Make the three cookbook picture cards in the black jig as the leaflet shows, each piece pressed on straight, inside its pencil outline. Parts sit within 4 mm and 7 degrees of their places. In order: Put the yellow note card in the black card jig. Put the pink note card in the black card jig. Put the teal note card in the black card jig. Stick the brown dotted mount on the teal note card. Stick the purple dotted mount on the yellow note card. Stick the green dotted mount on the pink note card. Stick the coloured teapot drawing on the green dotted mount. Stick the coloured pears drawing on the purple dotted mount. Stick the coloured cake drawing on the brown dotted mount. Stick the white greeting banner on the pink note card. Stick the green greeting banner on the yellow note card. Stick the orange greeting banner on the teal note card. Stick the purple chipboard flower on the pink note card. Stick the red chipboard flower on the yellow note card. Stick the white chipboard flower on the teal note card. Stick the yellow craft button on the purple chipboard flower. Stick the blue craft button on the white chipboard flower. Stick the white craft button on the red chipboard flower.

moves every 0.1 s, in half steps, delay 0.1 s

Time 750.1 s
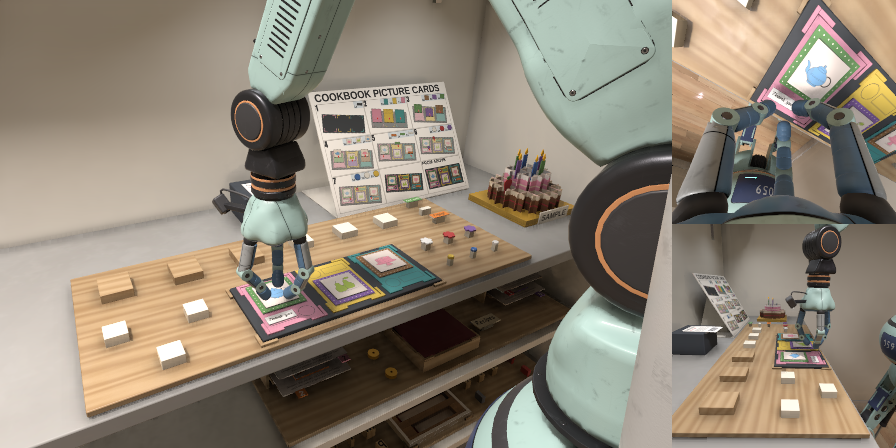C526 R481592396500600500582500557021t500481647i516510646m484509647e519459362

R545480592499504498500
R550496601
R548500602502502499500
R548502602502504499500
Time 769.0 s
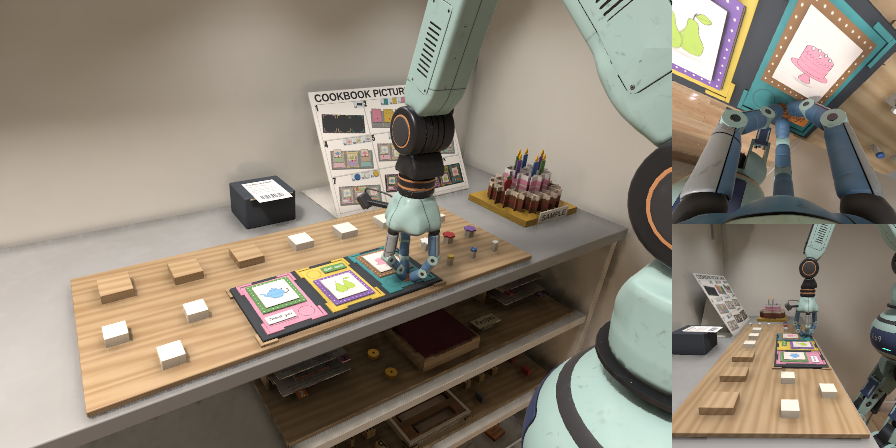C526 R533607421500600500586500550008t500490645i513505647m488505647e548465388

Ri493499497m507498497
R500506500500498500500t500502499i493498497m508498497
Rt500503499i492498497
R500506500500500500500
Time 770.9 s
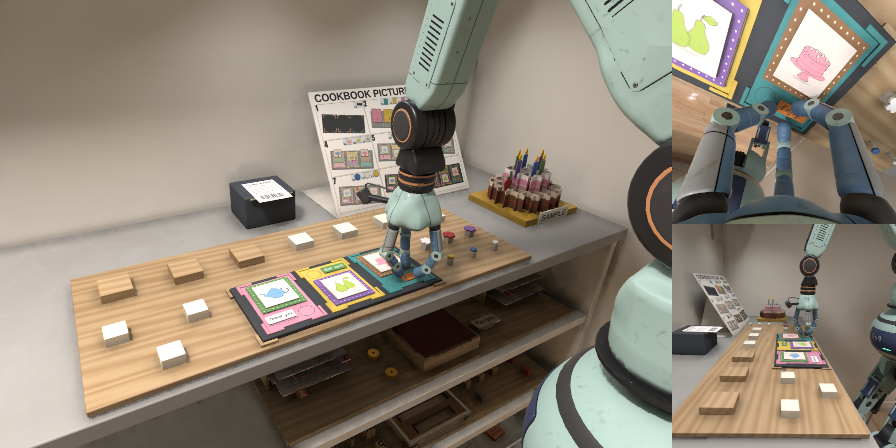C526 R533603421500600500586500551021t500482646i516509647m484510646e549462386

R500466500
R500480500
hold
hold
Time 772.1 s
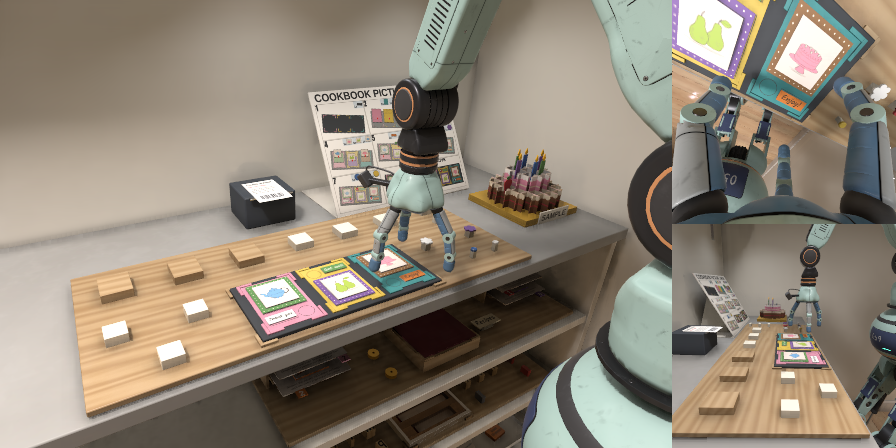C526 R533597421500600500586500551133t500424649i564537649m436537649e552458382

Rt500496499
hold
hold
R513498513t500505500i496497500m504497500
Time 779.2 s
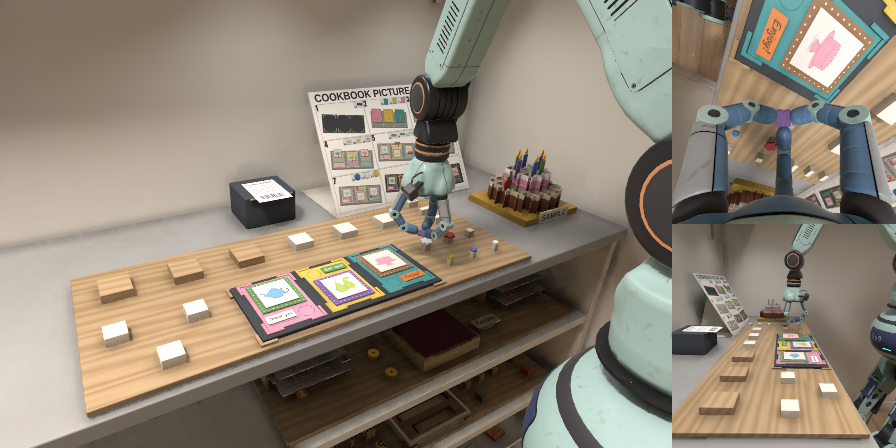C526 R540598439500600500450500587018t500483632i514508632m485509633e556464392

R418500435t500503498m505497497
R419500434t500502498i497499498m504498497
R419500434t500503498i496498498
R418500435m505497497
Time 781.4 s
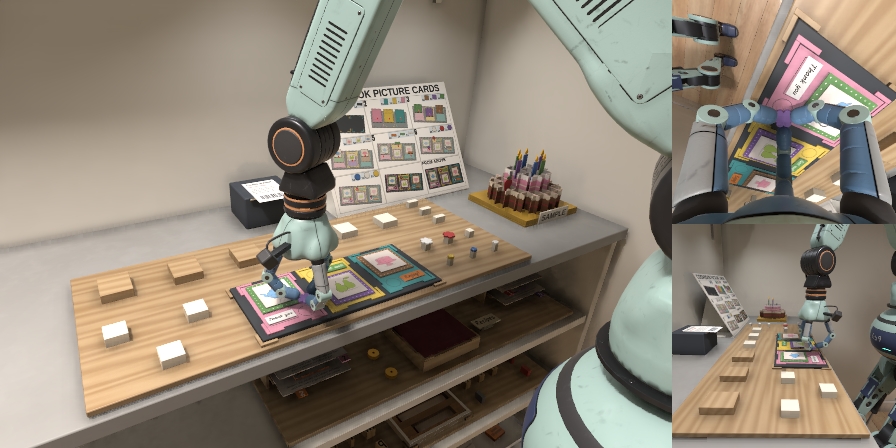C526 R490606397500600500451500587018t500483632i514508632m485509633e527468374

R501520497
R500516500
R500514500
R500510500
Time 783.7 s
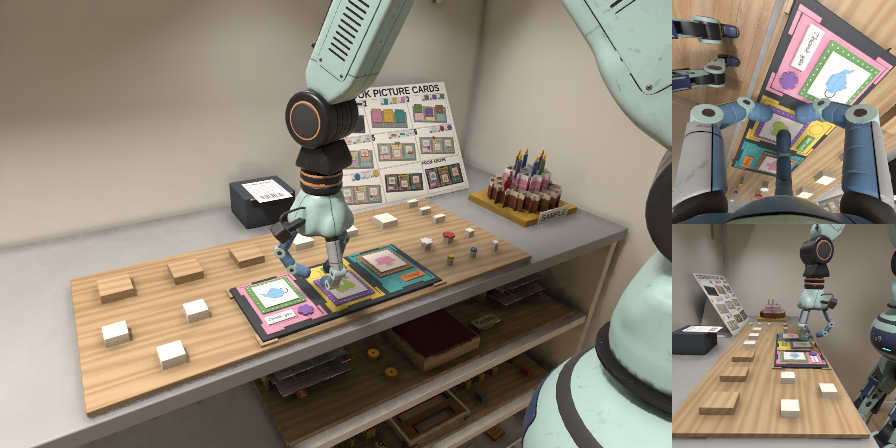C526 R497596402499600500460500592028t500478633i519511632m481511632e534462373

R579498567501536497500
R579500567500534500500
R580500569500534500500
R580500569501536497500
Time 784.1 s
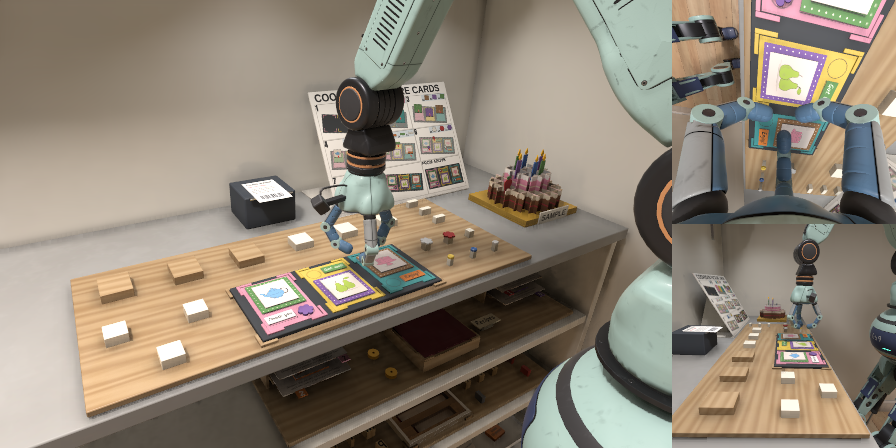C526 R514596417499600499485500599029t500478633i519511632m480511632e543461379

R580500569501536497500
R580500569502536499500
R582500568502536499500
R581500566502534499500
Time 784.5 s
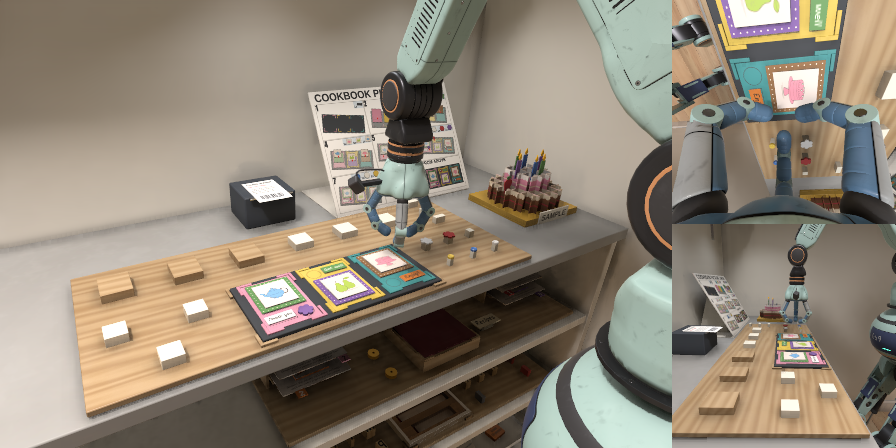C526 R531596433499600500513500599029t500478633i519511632m480511632e551462386

R579500567502534499500
R579502567501534497500
R579504567501534497500
R575506565502532499500
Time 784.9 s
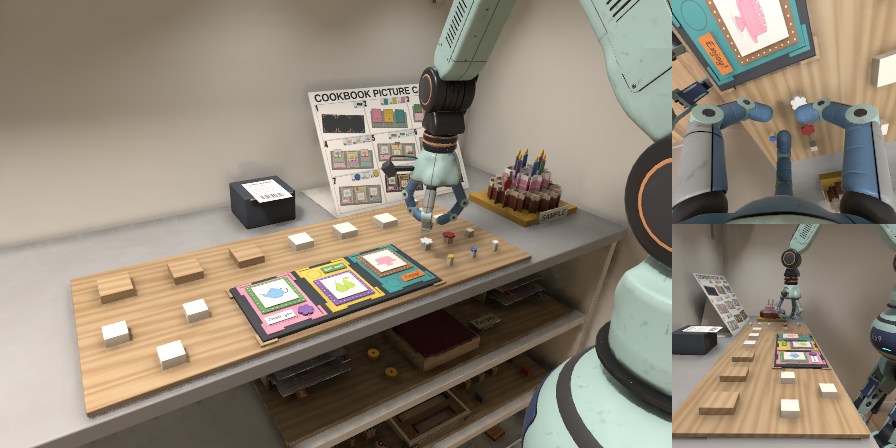C526 R551596450500600500541500591029t500478633i519511632m480511632e561466396

R562514554502524499500
R546524538500512500500
R524526521
R507522508502500499500
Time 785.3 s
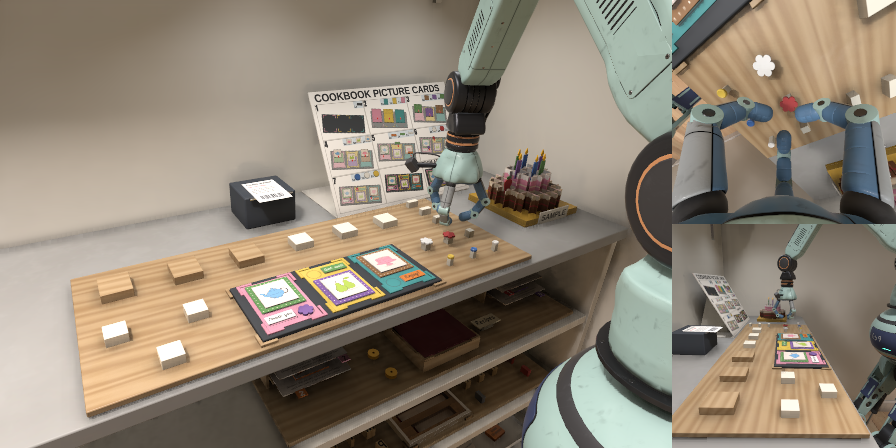C526 R561600459499600499551501586029t500478633i519511632m480511632e565471403

R500516500
R499510498
hold
hold
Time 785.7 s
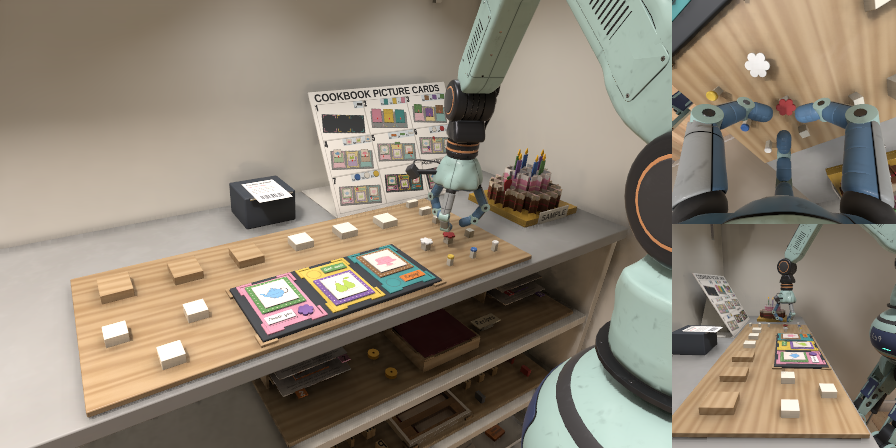C526 R561603459500600500551500586029t500478633i519511632m480511632e565473404

hold
R498512501t500498500i502501500m499501500
R498526504500502500500
R499528503
R499522503
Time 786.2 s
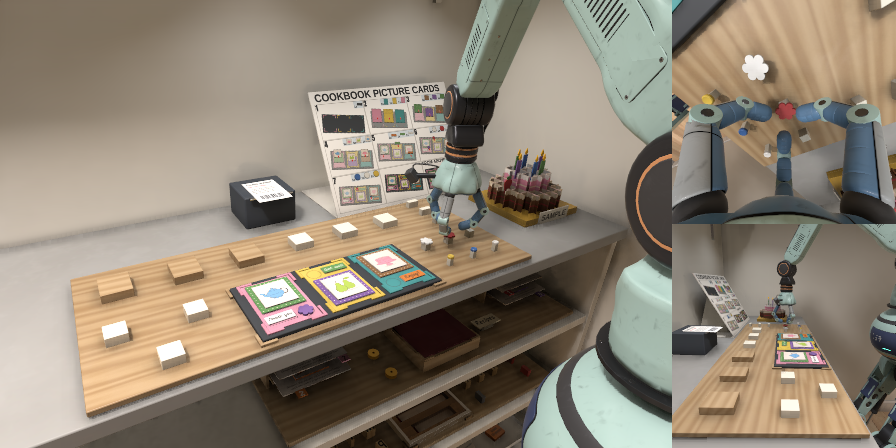C526 R561605459500600500551500586031t500476633i520512632m479512632e565474405

R500512500
R500504500
hold
hold
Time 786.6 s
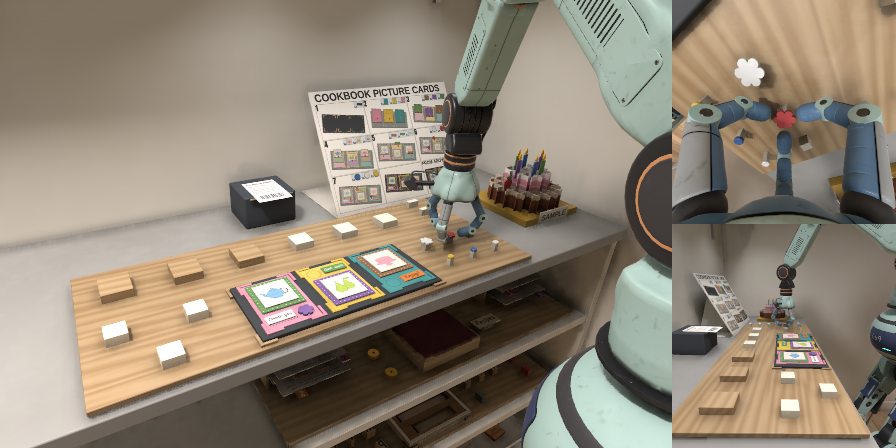C526 R561608459500600500552500586032t500476633i521512632m479512632e564476407

Rt500506500i496498500m504497500
hold
Rt500505500i496498500
Rt500504500i496497500m504498500
Ri496497500m504498500
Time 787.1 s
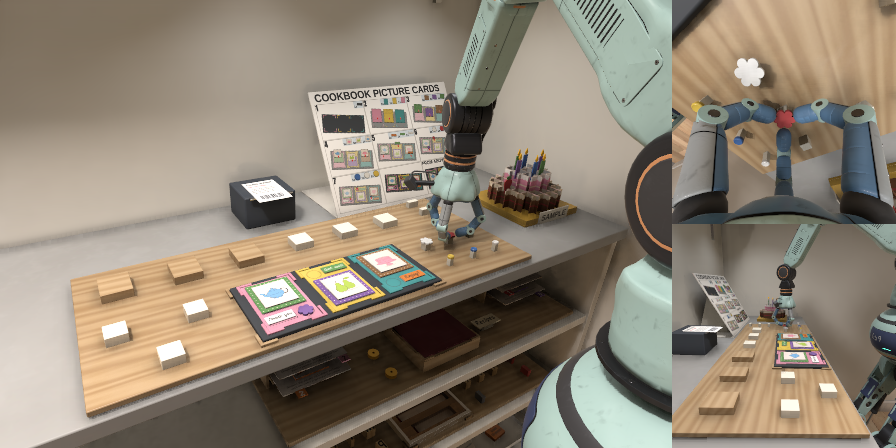C526 R561608459500600500552500586021t500482633i516510632m483509632e564476407

Rt500500499i499499499m501499499
Rt500501498i497498498m503498498
Rt500502498i496498497m504498497
Rt500503499i495498498m505498498
Ri495497497m505497497
Rt500503498
hold
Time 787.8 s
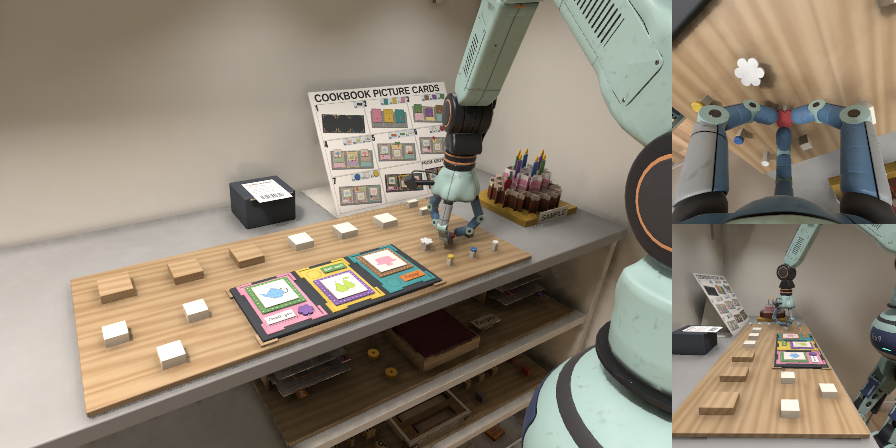C526 R561608459500600500552500586018t500483632i515509632m485508632e564476407

hold
R500496500
R500490500
R496472498
R487458494
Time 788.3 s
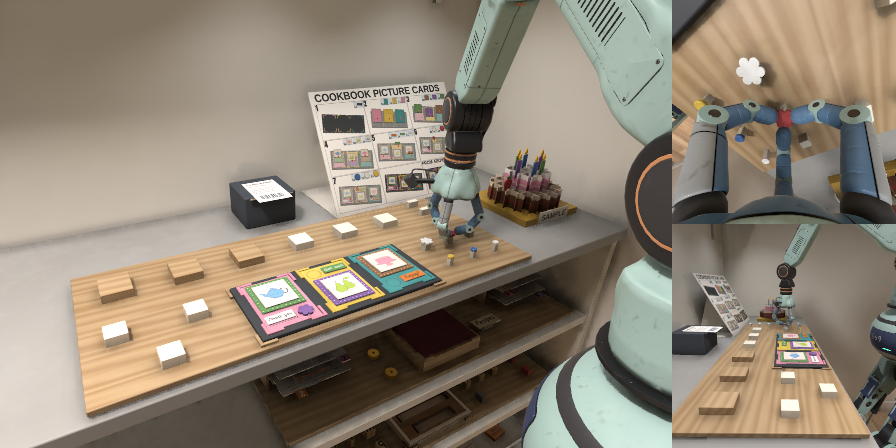C526 R560607459500600500552500586018t500483632i515508632m485508632e564476406

R460458479
R428464464
R408480454
R403492450
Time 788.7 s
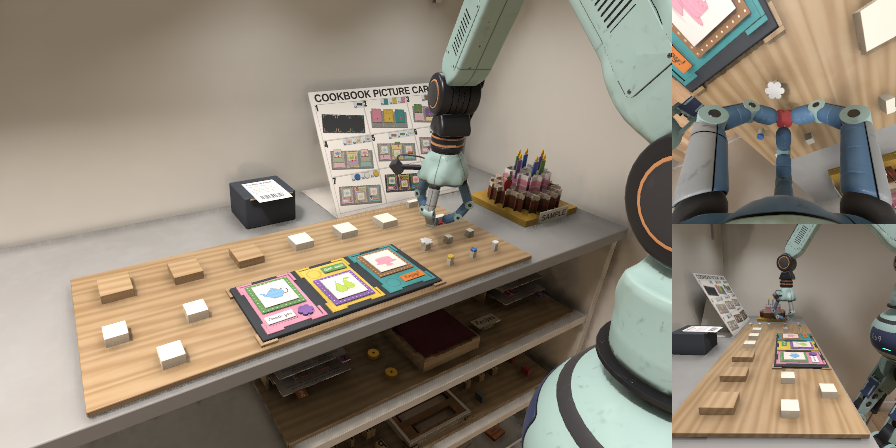C526 R547598452500600500552500586018t500483632i515508632m485508632e558468398

R404500452
R403500450
R403500450
R403500450
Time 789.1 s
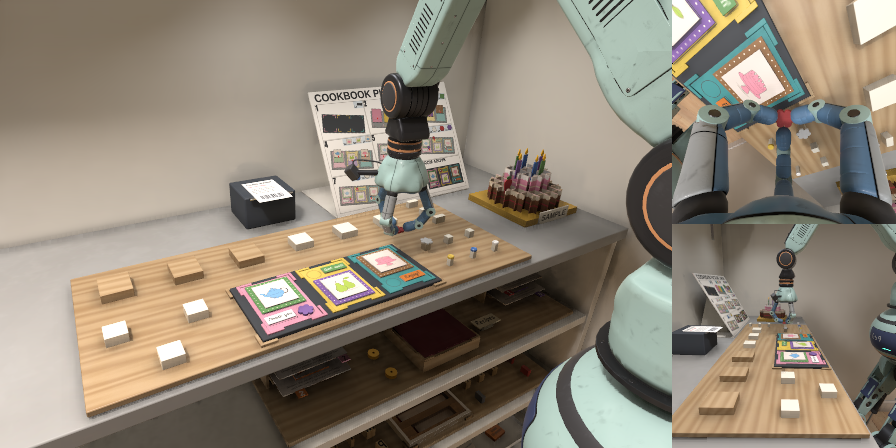C526 R528598442500600500552499586018t500483632i515508632m485508632e551467393

R403500450
R403500450
R404502452
R405506454
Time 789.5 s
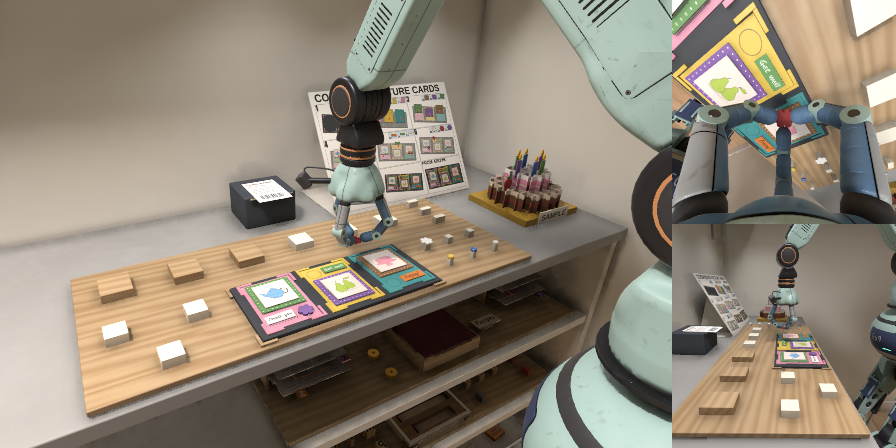C526 R505598429501600500552500586018t500483632i515508632m485508632e539468386

R421516461
R443524471
R470528485
R491524496
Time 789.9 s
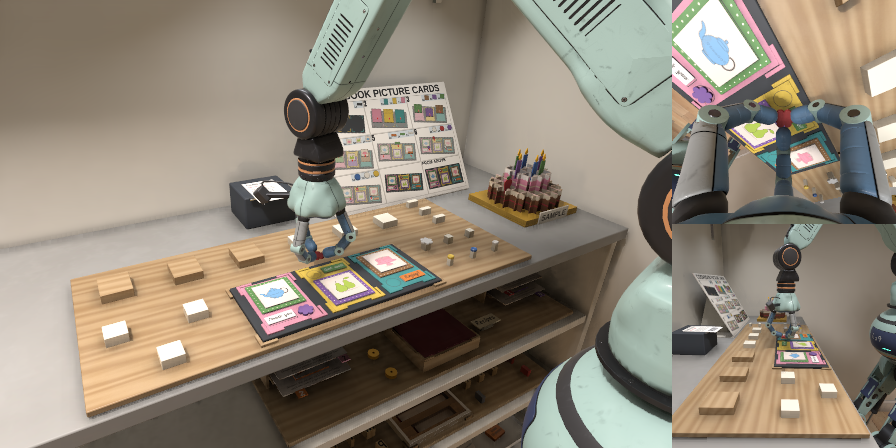C526 R492602423501600500552500586018t500483632i515508632m485508632e532471384

R500516500
R500508500500498500500
R500504500
hold
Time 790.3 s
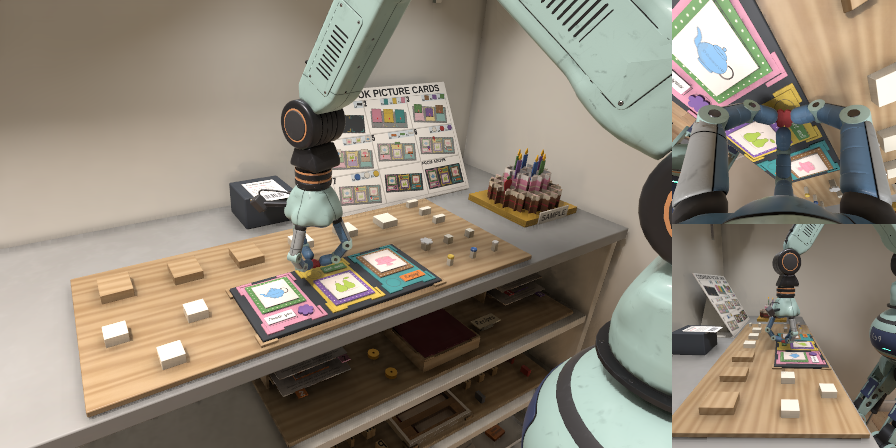C526 R492605423500600500551500586018t500483632i515508632m485508632e530474385

hold
hold
R500510500
R497518499
R497520499
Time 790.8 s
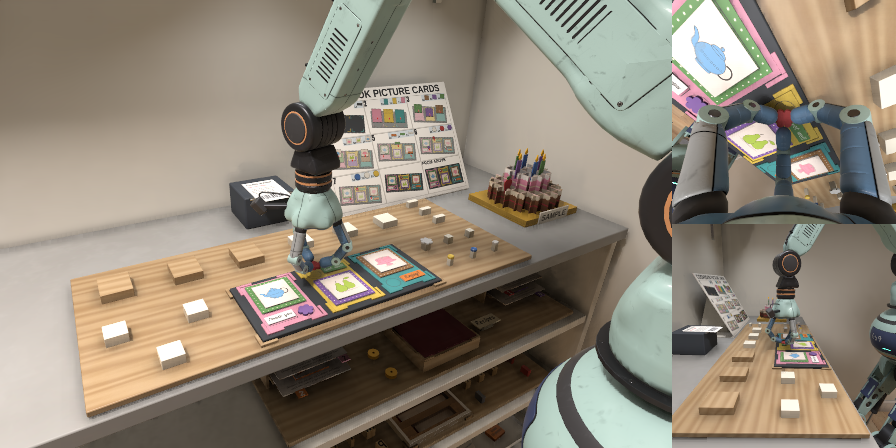C526 R492606423500600500551500586018t500483632i515508632m485508632e530474386

R498518501
R500514500
R500512500m506498497
R500508500
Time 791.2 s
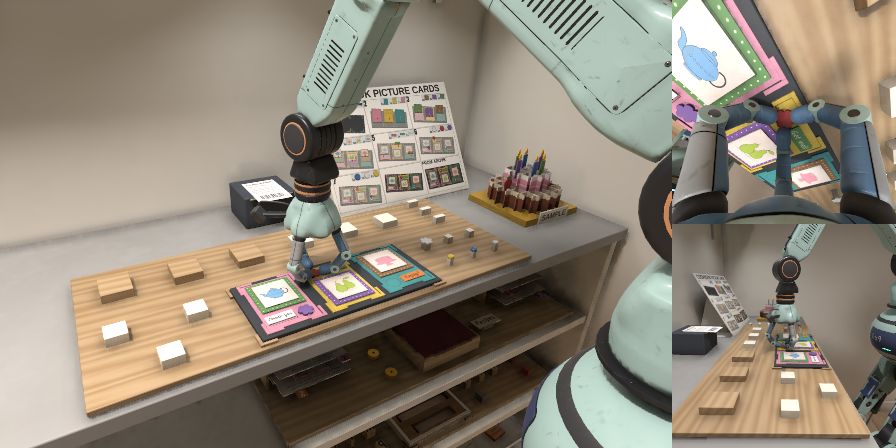C526 R492610423500600500551500586018t500483632i515508632m485508632e528477387

hold
hold
R500502500500498500500t500502499i497499499m503499499
R500500500t500500501i499500500m501500500
Rt500498500i502501500m498501500
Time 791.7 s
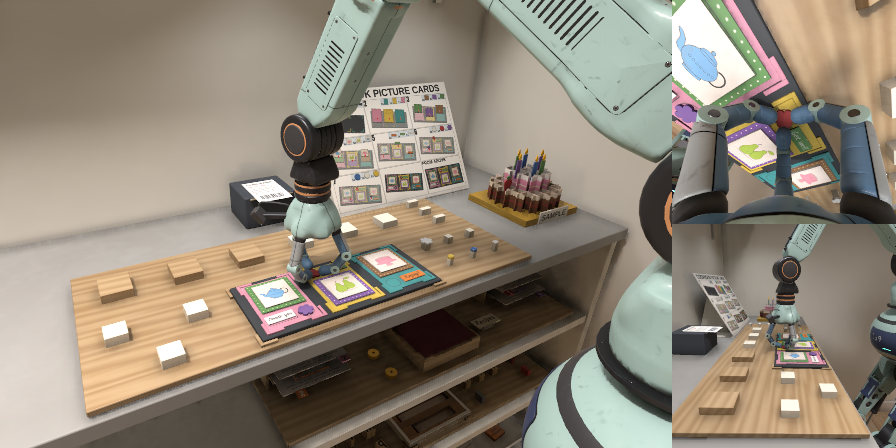C526 R492610423500600500551500586018t500483632i515508632m485508632e528477387

R500500500t500496500i504502500m496502500
hold
hold
R500492500t500499500m498501500
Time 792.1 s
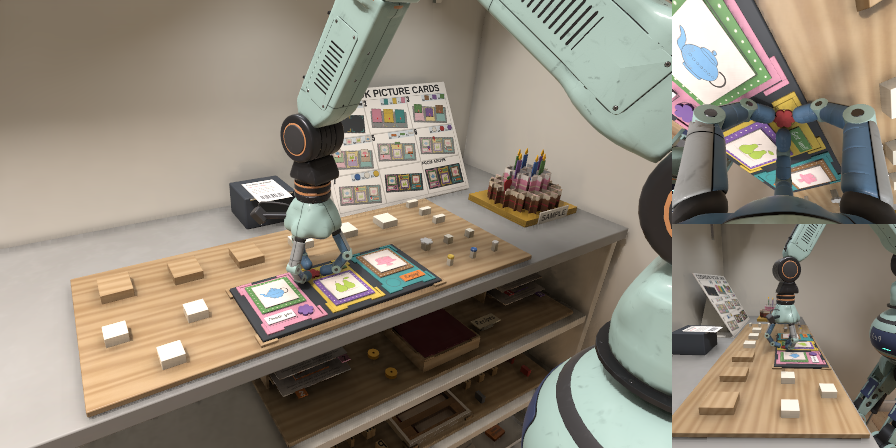C526 R492610423500600500550500586024t500480632i518510632m482509632e528477387

R500484500
R501470502t500499500
R504456502500498500500m500501500
R522448510500486500500m500501501
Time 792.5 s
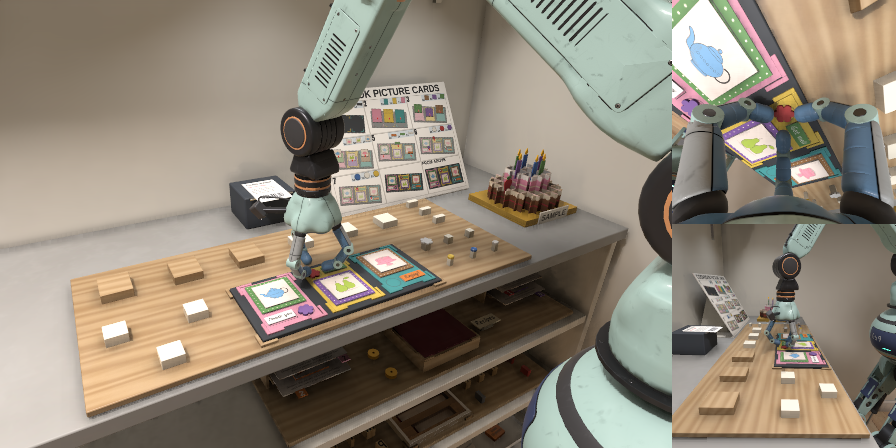C526 R492606423500600500550500586027t500479632i519510632m480510632e530475386

R542450520500472500500t500499501i501501501
R556466528500464500500
R566482533499462498500
R569494534499462498500
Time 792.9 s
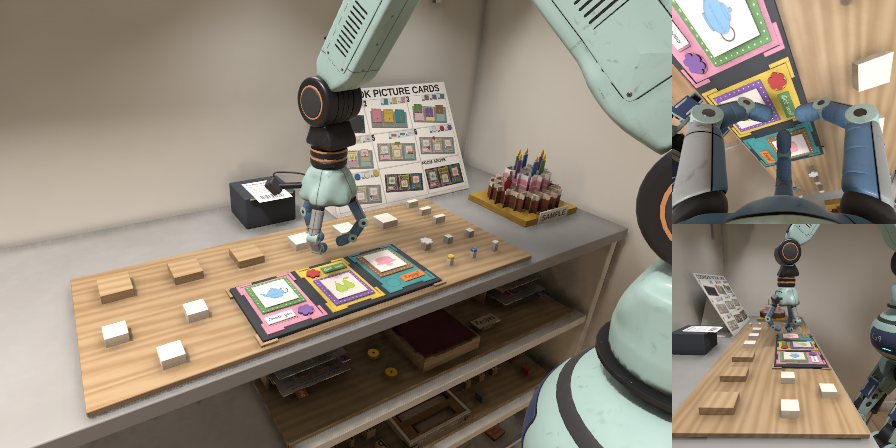C526 R500596427500600501534500594029t500478633i519511633m480511633e537468384

R569498534500464500500
R569500534500464500500
R570500536500462500500
R569500534499464498500
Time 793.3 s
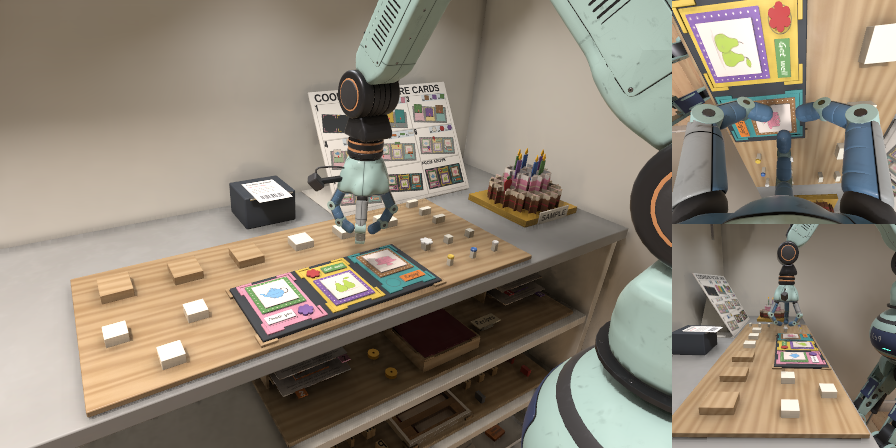C526 R516596436499600500503500600029t500478633i520511633m480511633e546466389

R570500536499464498500
R570502536502462499500
R569502534502462499500
R570502533500462500500
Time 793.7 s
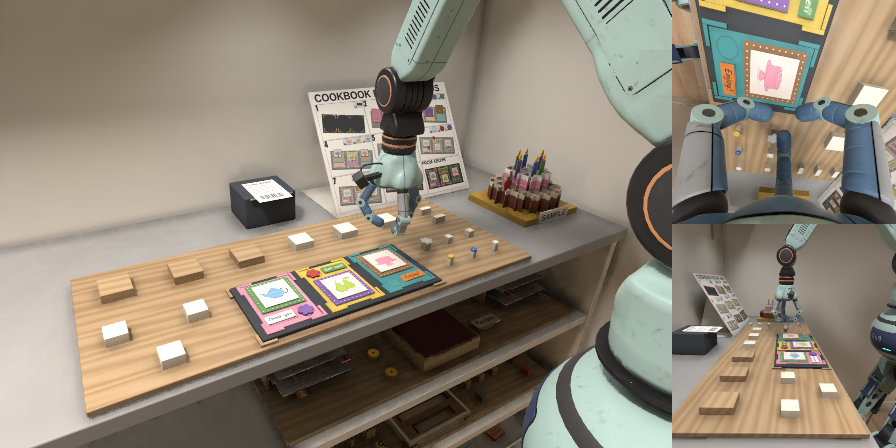C526 R532596444500600500474500597029t500478633i520511633m480511633e553466393

R568504532499466498500
R559514530501474497500
R545524525502482499500
R526528513500490500500
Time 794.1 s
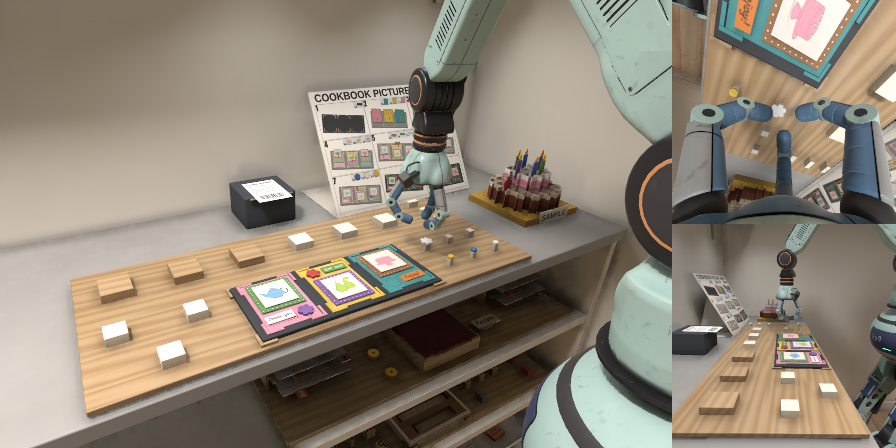C526 R545598451500600500453500588029t500478633i520511633m480511633e558468398

R509524504
R500516500
R497508499
hold
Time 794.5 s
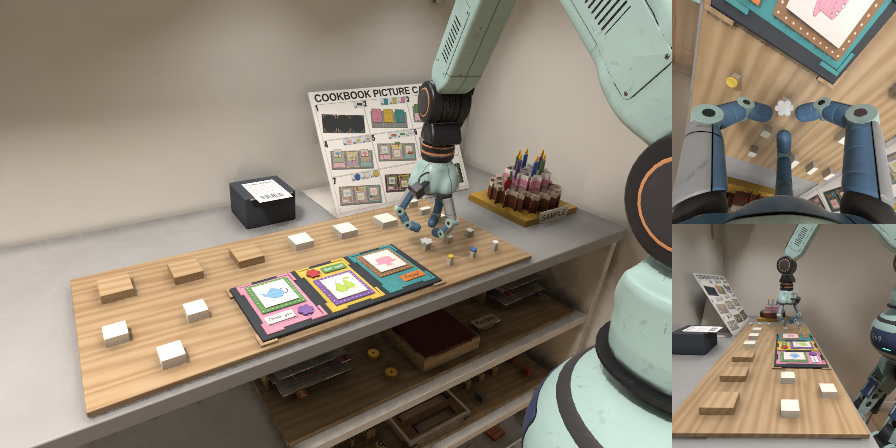C526 R547602452500600500451500587029t500478633i520511633m480511633e558471400

hold
hold
R501512502t500498500i501501500m499501500
R501526502
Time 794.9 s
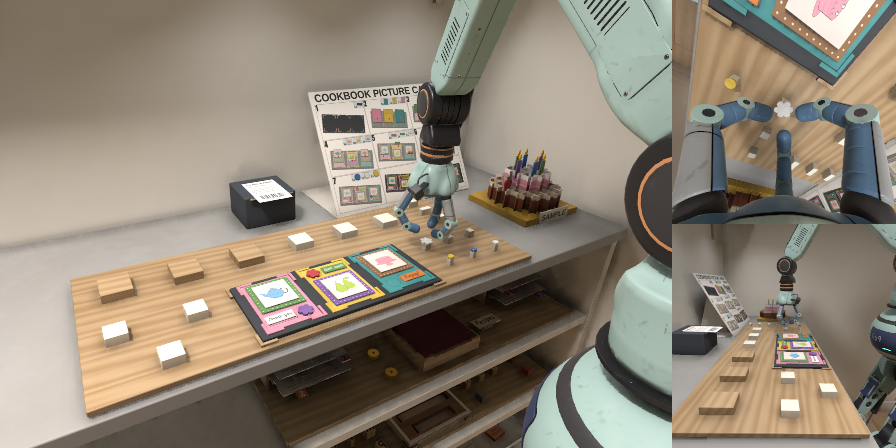C526 R547604452500600500451500587030t500477633i520511633m480511633e558471401

R500528500t500499500
R500522500
R500512500
R500504500
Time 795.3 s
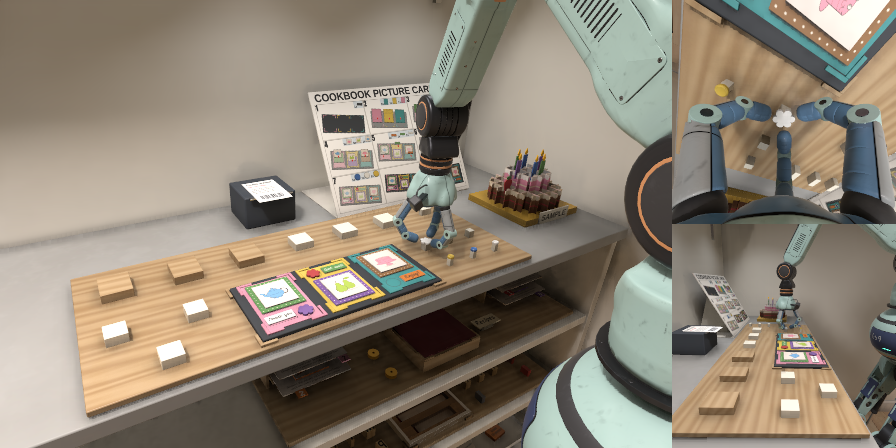C526 R547608452500600500451500587032t500476633i521512633m479512633e557474403

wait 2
Rt500506500i495497500m504497500
hold
Ri495497500m504497500
Rt500503500i496497500m505498500
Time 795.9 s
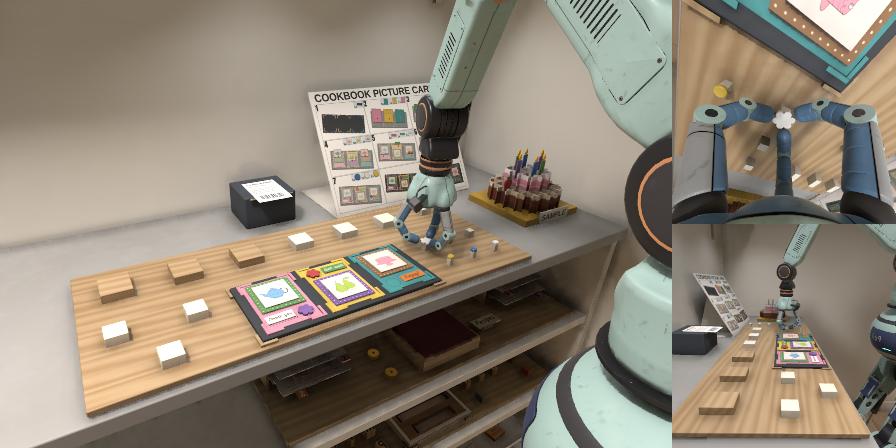C526 R547609452500600500451500587024t500481633i517510633m482510633e557474403

Rt500503500m504498500
Rt500500499i498499498m502499498
Rt500501497i495498496m504498496
hold
Rt500500499i497498498m503499498
hold
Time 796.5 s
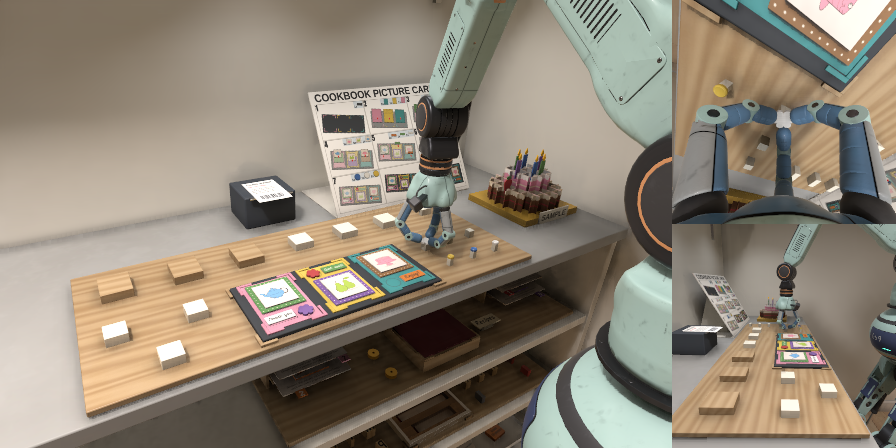C526 R547608452500600500451500587018t500483631i514508632m484509632e557474403

hold
Rt500501500i496498498m504498498
Rt500502499i496498497
Ri495498497m505498497
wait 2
R500496500t500501500i497498498m504498498
R500488500i496498498
R499472498i497498498
R494460490
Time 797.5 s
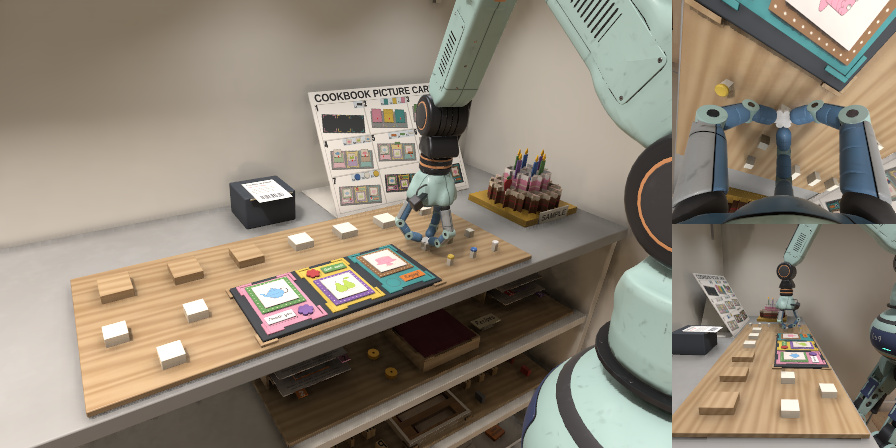C526 R547607452500600500451500587018t500482632i514508632m484509632e557474403

R476458463
R459464434m503499499
R446478416
R445494410m503499498
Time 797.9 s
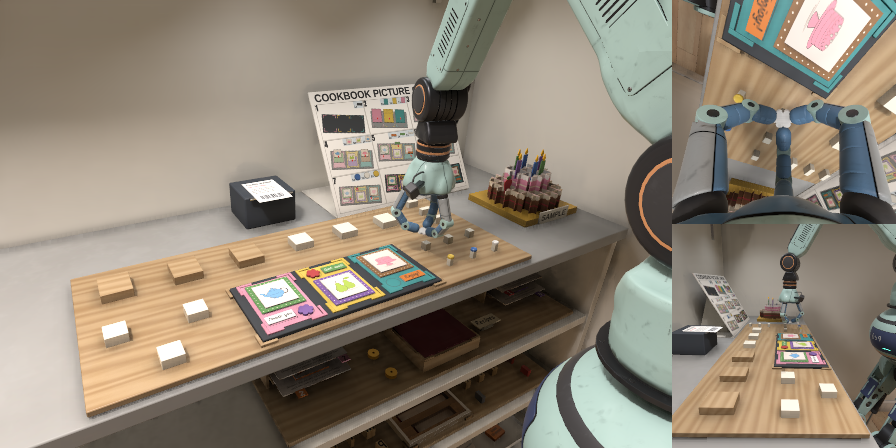C526 R541598442500600500451500587018t500482632i514508632m484508632e555464391

R445502410t500502499m504498498
R445504414t500502498i496498497
R456514429t500503498m505498497
R470524448
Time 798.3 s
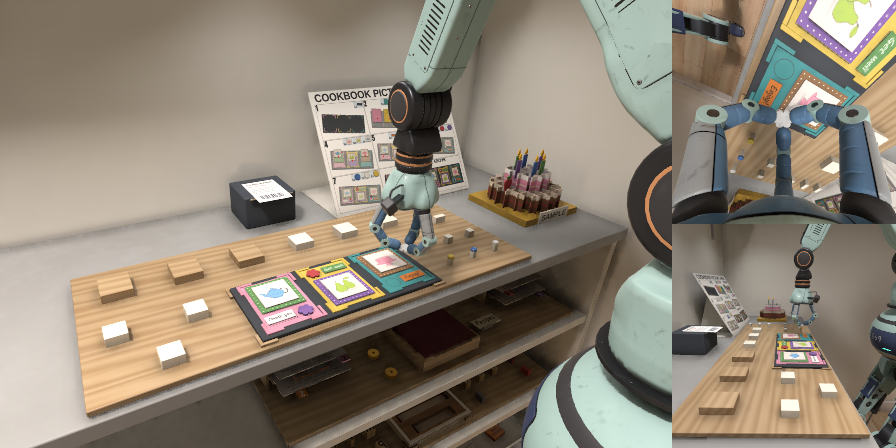C526 R531598424500600500451500587018t500482632i514508632m485508632e550461384

R485526474t500502499i496499498m504498498
R494524494t500501499i497499499m503499498
R500518500
R500508500
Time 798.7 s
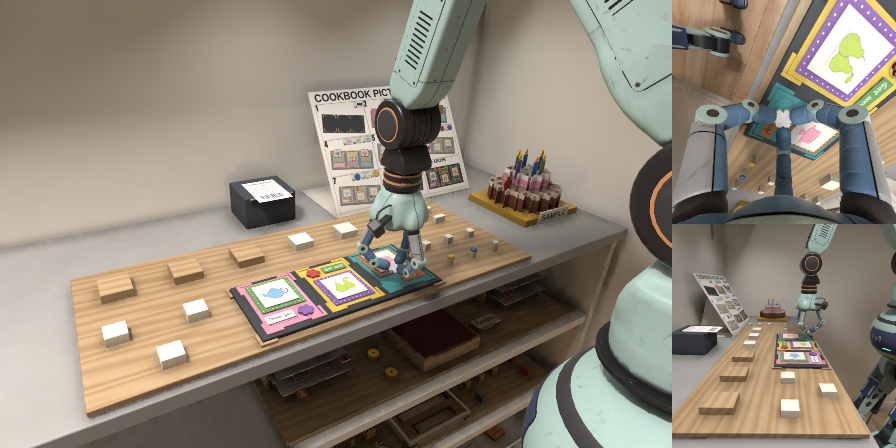C526 R527604417500600500451500587018t500482632i514508632m485508632e546463385

R500504500
hold
R500500500
hold
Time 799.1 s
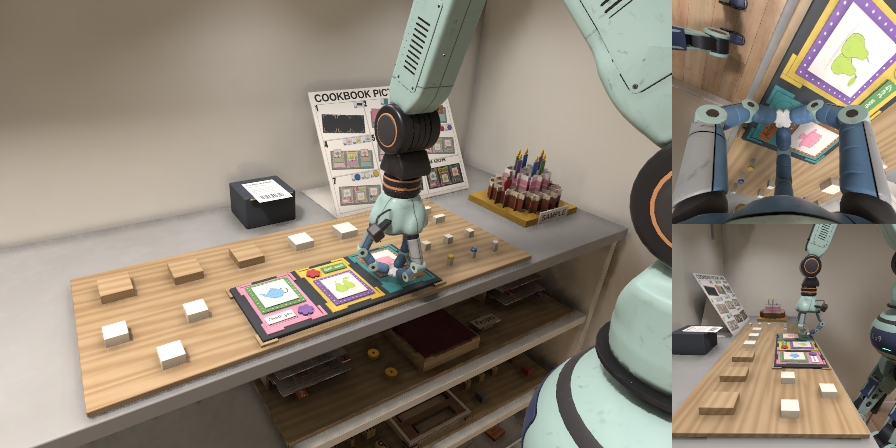C526 R526605417500600500451500587018t500482631i514508632m485508632e546464385

R500502500
R501510502
R501518502
R499520503
R498516501
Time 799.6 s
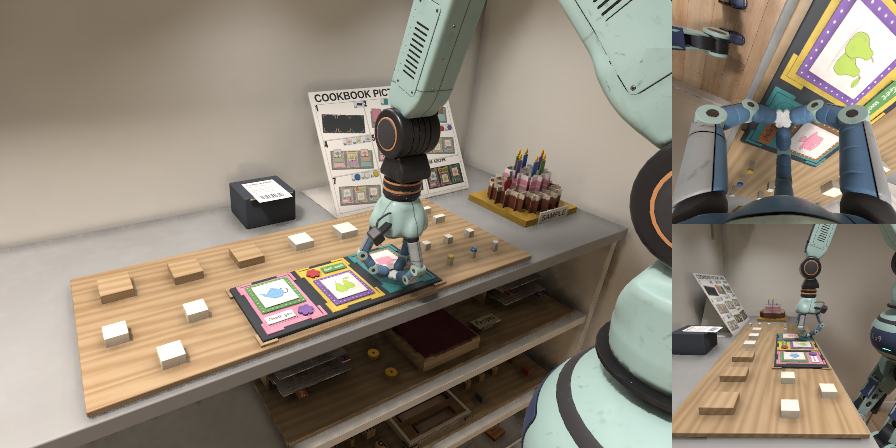C526 R527608417500600500451500587018t500482631i514508632m485508632e544466387

R500516500
R500512500m503499499
R500506500
Rt500502499m503499499
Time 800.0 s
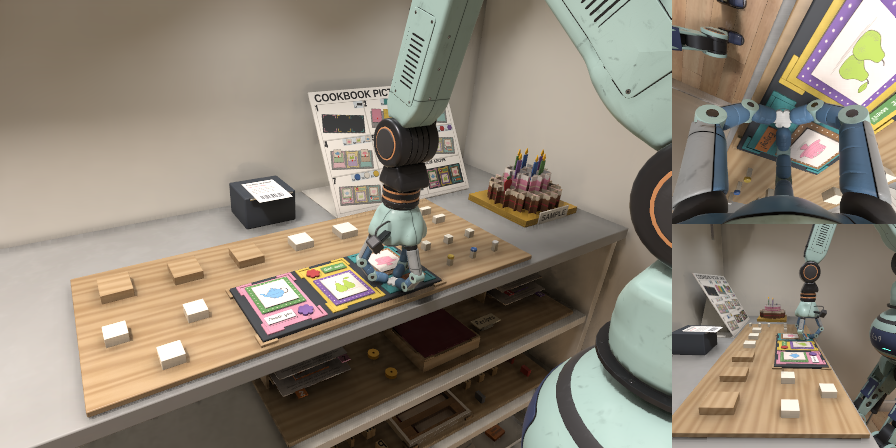C526 R527610418500600500451500587018t500482631i514507632m485508632e543467389

R500504500t500503499i496499498
Rt500503498m504498498
Rt500502499i497499498m503499499
R500502500t500501500i499499500m501500500
R500500500t500499500i501501500m499501500
Rt500496500i503502500m497502500
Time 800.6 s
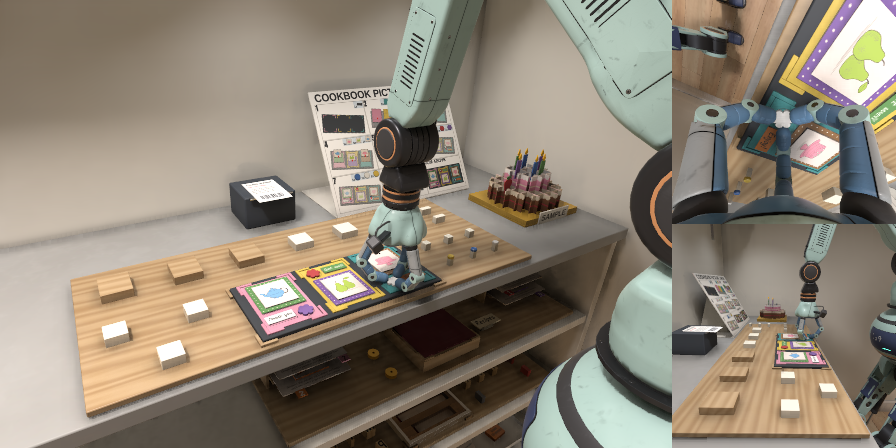C526 R527610418500600500451500587018t500482632i514507632m485508632e543467389

R500500500
Rt500498500
Rm498501501
R500498500
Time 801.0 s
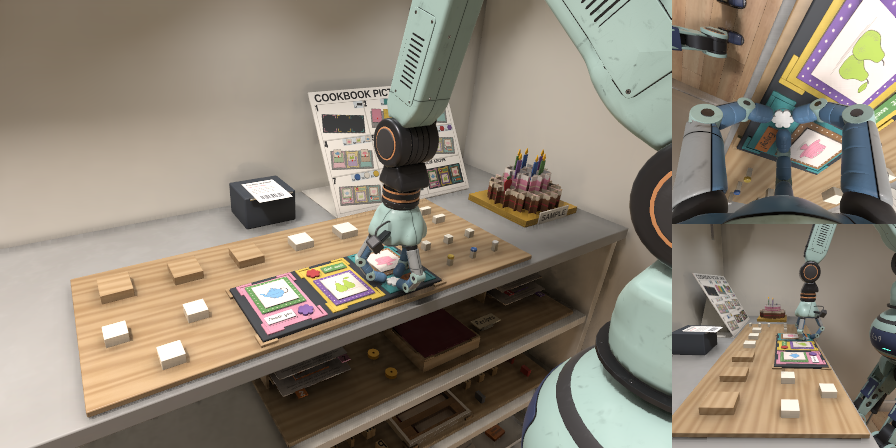C526 R527610418500600500451500587025t500478631i517509632m482510631e544467389

R500492500m498501501
R500484500i502501500m499500500
R500472500i502502500
R504458502t500499501m500501501
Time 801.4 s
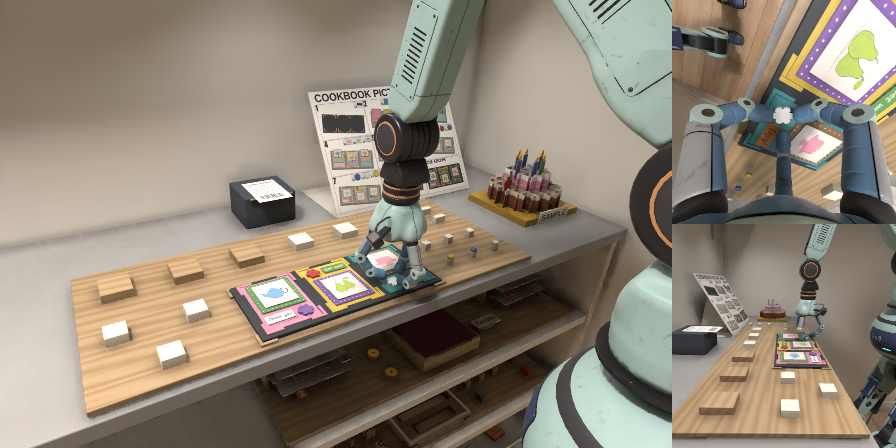C526 R527607418500600500451500587026t500478631i518510632m481510632e544466388

R525448515m500501501
R549446529i501500501
R571462542
R582482552
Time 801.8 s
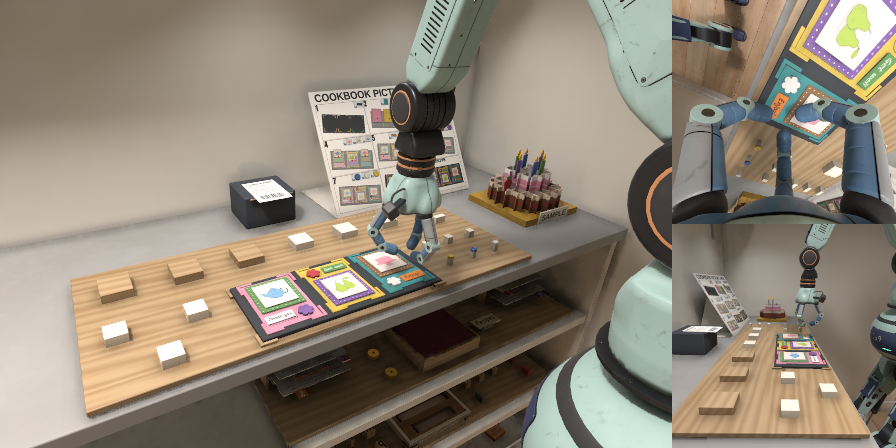C526 R536596423499600500451500587029t500478632i520511633m481511633e554459383

R584498555
R584506552
R568516541
R548524530
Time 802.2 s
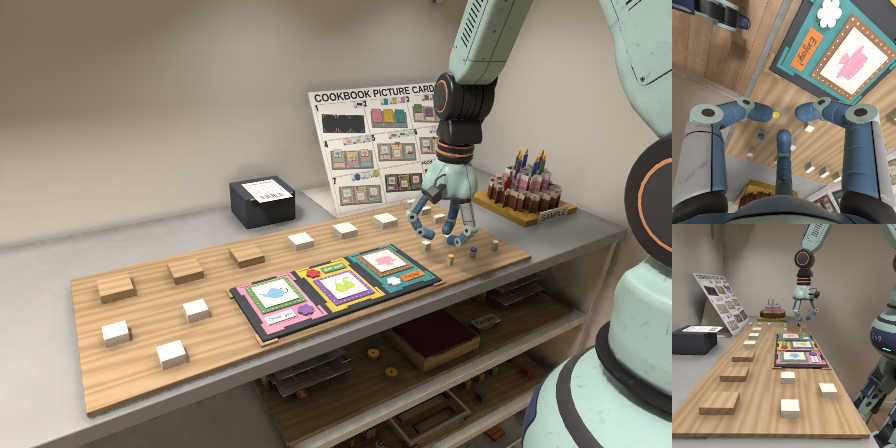C526 R552596434499600499451500587029t500477632i520511633m481511633e560460388

R524526516
R508524505
R499516498
R499508498502500499500
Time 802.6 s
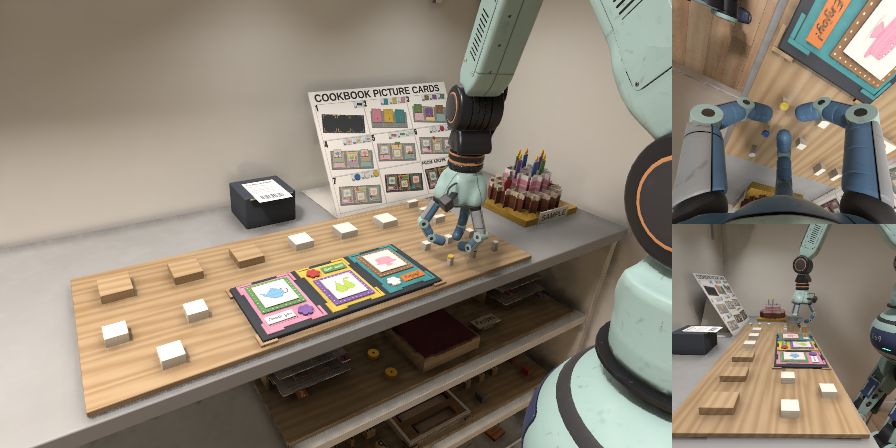C526 R556602437500600499451500587029t500477632i520511633m481511633e562463394

R500504500
hold
hold
hold
R500512500t500502500i497499499m502499499
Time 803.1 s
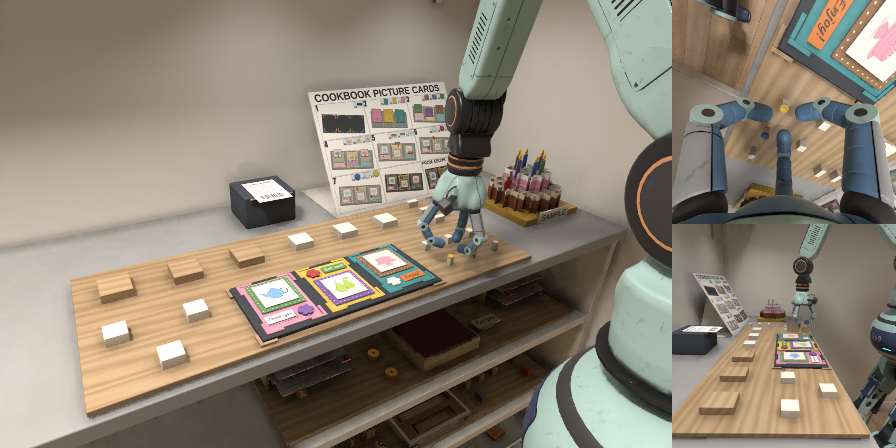C526 R556603437500600500451500587029t500477632i520511633m481511633e562464394

R500524500t500506497i491495495m508495495
R500528500t500502499i497499498m503498498
R500522500t500506497i492496495m508495495
R500512500t500500501i500500501m500500501
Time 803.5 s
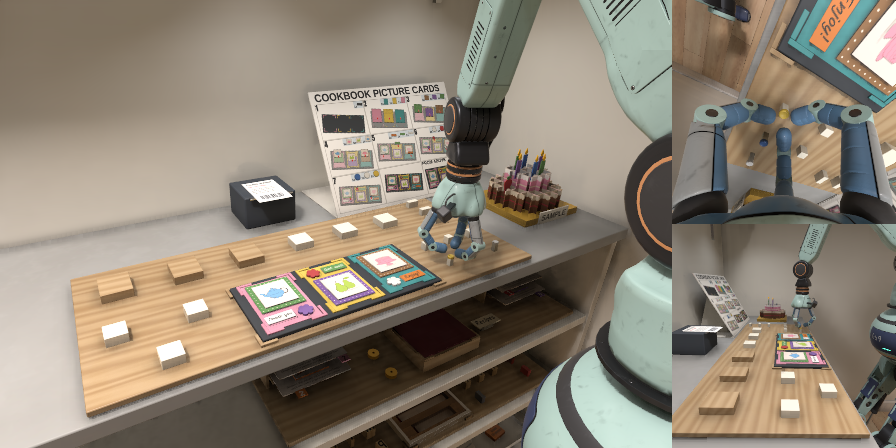C526 R556607437500600500451500587018t500481631i514508630m486508630e561467398

R500504500t500504499i494497498m505497498
Rt500499502i502501503m498501503
Ri504502503m497502503
Rt500503502i499499503m501500503
